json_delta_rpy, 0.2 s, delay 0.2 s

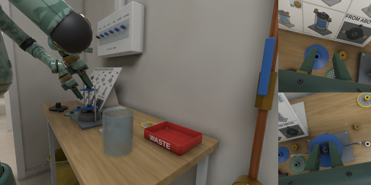R 413 3 176, 53 1 -85, 0 -100 -1, 21. L 436 226 82, 53 -1 -85, 0 -100 1, 38. Base. Camera 177 -655 240, 63 77 -14, 78 -63 3

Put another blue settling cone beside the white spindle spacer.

{"right": {"position": {"x": -18.6, "y": -38.2, "z": 17.6}, "grip": 0.00}, "left": {"position": {"x": 4.1, "y": -32.8, "z": 35.7}}}
